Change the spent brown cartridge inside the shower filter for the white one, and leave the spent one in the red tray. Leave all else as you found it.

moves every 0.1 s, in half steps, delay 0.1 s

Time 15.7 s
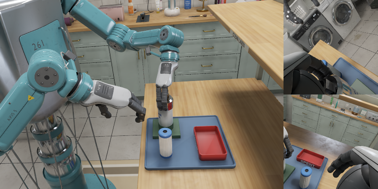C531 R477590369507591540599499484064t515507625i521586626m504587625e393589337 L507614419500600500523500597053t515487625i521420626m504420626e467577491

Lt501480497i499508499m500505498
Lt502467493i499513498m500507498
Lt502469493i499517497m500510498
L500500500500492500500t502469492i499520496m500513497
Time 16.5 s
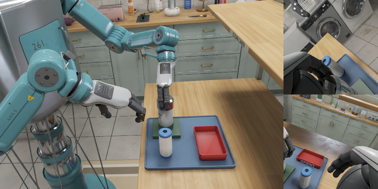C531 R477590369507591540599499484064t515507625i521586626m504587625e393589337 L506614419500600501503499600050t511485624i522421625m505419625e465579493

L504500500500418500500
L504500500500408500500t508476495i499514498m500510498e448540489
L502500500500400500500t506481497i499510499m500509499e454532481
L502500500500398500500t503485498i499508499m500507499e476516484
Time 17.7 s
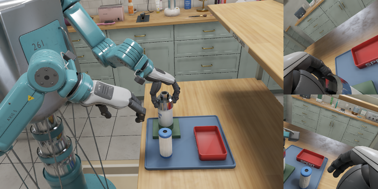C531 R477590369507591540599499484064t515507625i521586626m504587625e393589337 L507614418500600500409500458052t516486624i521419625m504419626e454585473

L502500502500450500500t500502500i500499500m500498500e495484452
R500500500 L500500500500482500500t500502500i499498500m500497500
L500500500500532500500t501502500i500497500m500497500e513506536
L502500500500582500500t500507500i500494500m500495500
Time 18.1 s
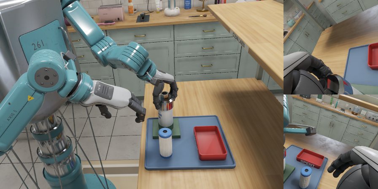C531 R477590369507591540599499484064t515507625i521586626m504587625e393589337 L507614418500600500424500436057t516489625i521418625m504417626e455581465

L500502500500610500500t499505500e526514613
L496502500500616500500
L494500498500618502500
L496500498500618502500
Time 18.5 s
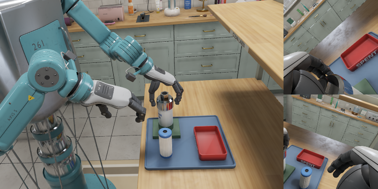C531 R477590369507591540599499484064t515507625i521586626m504587625e393589337 L507614418500600501401500516067t516494625i522412625m504413626e461583490

L498498500498618502500
L498498502498616502500
L498496502498614500500
L498498500498612500500
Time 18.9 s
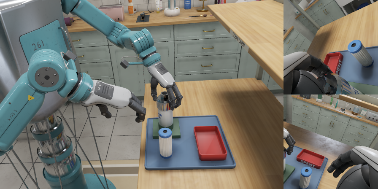C531 R477590369507591540599499484064t515507625i521586626m504587625e393589337 L507614419500600502437499577067t516494625i522412625m504413626e466577503

L500498500498612502500
L502496500498612502500
L502496500498612502500
L500498500498614502500t500499500i500501500m500501500
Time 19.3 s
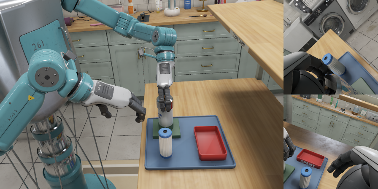C531 R477590369507591540599499484064t515507625i521586626m504587625e393589337 L507614419501600502512498599067t516494625i522412625m504413626e474567504

L500498500500616502500t500494500i500507500m500506500
L502498500500616500500t500489500i500511500m500510500
L500498500500586500500t500492500i499505500m500503499
L500498500500542500500t499500500i500501500m500502500
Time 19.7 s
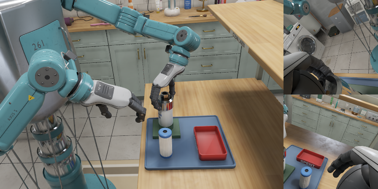C531 R477590369507591540599499484064t515507625i521586626m504587625e393589337 L507614419500600500580500560054t516488625i522420625m504419626e480559483

L500500500500482500500t500493499i500505499m500503499
L500502500502428498500t500482498i500513499m500508499
L500502500502396498500t502470494i499519497m500511498
L500500500500384498500i499519497
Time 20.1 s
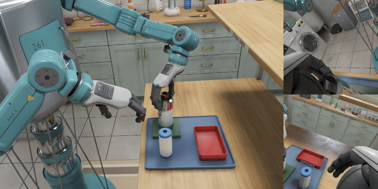C531 R477590369507591540599499484064t515507625i521586626m504587625e393589337 L507614419501600502564498577052t515487624i522421625m504420625e479559484

L502500500498384500500t503471494m501512498
L500500498498388500500t502475495i499518497m501511498e461542569
L502500498498388498500t502479496i499515498m501510498
L502500500500388498500t502482497i499513498m500508498e456548515
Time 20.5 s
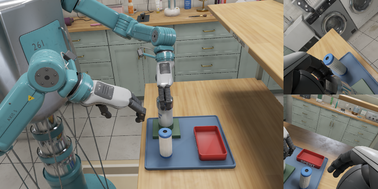C531 R477590369507591540599499484064t515507625i521586626m504587625e393589337 L506614418500600501479499598050t515486624i522421625m504420625e471571505

L504500500500388498500t502485498i499511499m500507499
L504500500500386498500t502486498i499510499
L504500500500382498500
L504500502500382498500t501487499e470536417
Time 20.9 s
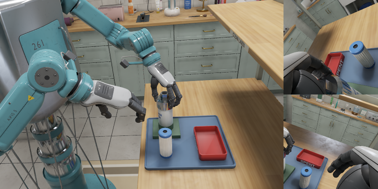C531 R477590369507591540599499484064t515507625i521586626m504587625e393589337 L507614418500600500421499561051t516486624i522421625m504420625e465578502

L502500502502382498500e480520406
L502500502502382498500t500485499
L502500502502388498500t500492499i499506499m500503499
L500500502502398500500t500499500i499500500m500499500e494482404
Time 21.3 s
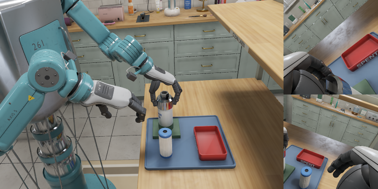C531 R477590369507591540599499484064t515507625i521586626m504587625e393589337 L508614418500600500402500481051t516487625i522422625m504421626e459584483

L502500502502410498500t500500499i500499500e486480408
L500500502502440498500t500501500i500498500m500498500e475492431
Lt500501500i500497500m500497500
L500500500500532500500t500502500i500497500m500497500e517502538
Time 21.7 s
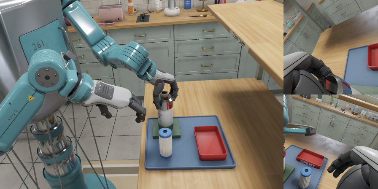C531 R477590369507591540599499484064t515507625i521586626m504587625e393589337 L508614418500600501425501434055t516489624i522419625m503419626e455581465

L502500500500582500500t500506500i500493500m500493500e540504597
L498502502500610500500t499505500
L496502500500616502500e528498619
L494500498500618502500t499501500m501499500
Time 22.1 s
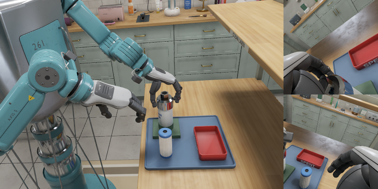C531 R477590369507591540599499484064t515507625i521586626m504587625e393589337 L508614419501600501401501484067t516494624i522413625m503412626e460582480

L496498498500618502500
L496500500500618502500i499500500
L498498500498618502500
L498498500498616502500
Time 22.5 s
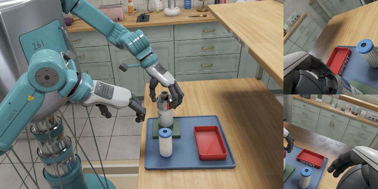C531 R477590369507591540599499484064t515507625i521586626m504587625e393589337 L507614418500600502422499563068t515495624i521412625m504412626e466578500

L498498502498614500500
L500498502498610500500
L502496502498608502500
L502496500498610502500
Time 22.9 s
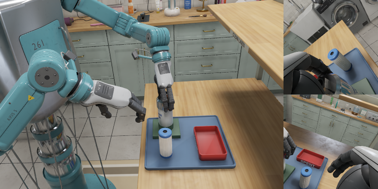C531 R477590369507591540599499484064t515507625i521586626m504587625e393589337 L507614419501600502491498600068t515495624i521412625m504412626e473568506

L500498498498612502500
L500498500498614502500t500495500i500505500m500506500
L500498500500612500500t500489500i500511500m500511500
L500498500500590500500t500494500i500504500m500502499
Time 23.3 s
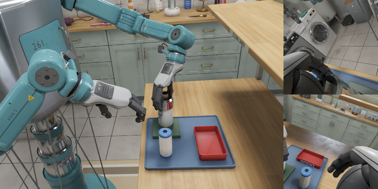C531 R477590369507591540599499484064t515507625i521586626m504587625e393589337 L507614419500600500565500576063t515493624i521414625m504415626e479560491

L500500500500550500500t499500500m500501500
Lt500501500i500501500m500501500
Lt500488499i500509499m500507499
Lt501475496i500517497m500510498
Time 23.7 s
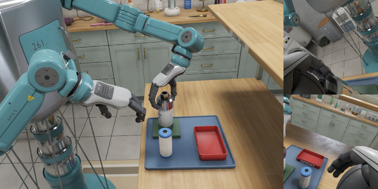C531 R477590369507591540599499484064t515507625i521586626m504587625e393589337 L507614419500600500586500551056t515490625i521419625m504419625e480555476

L500500500502494498500t502469494i500519497m500511498
L500500500502460498500t502472494i500517497m500510498
L500500500500418500500t502475495m500511498
L500500502498394500500t502477496i499515498
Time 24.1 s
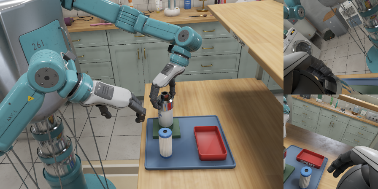C531 R477590369507591540599499484064t515507625i521586626m504587625e393589337 L507614419501600501575499567050t515486624i522422625m504420625e480556480

L500500500498386498500t502480497i499513498m500510498
L500500498500386498500t501482497i499512498m500509498
L502500498500390500500t501484498i499511499m500508499
L502500500498394500500t501486498i499510499
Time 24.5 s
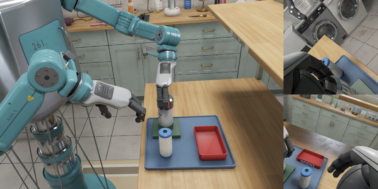C531 R477590369507591540599499484064t515507625i521586626m504587625e393589337 L507614419501600502505498600050t515486624i521422625m504420625e475565502

L502500500498394498500i499509499m500507499e466540517
L502502500500392498500t501487499
L502502500500386500500i500509499
L504500500500384500500
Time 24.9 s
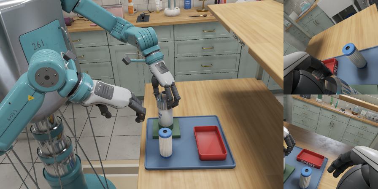C531 R477590369507591540599499484064t515507625i521586626m504587625e393589337 L507614418500600500427499568051t515487625i521422625m504420625e467575504

L504500502500382498500t501485498
L502502502502382498500i499510499
L502502502502382498500t500484498
L500500502502394500500t500491499i500505499m500504499e482504398
